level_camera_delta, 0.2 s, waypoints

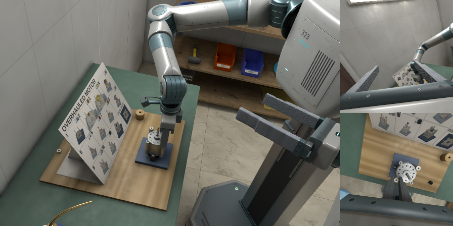R 87 835 735, 0 100 0, 6 0 100, 15. L 233 392 462, -76 7 65, 64 27 72, 128. Base. Camera 1783, 9 68 73, 99 -13 0

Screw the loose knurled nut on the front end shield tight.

R500500499500504500495 L500500499500500500500 B500499500
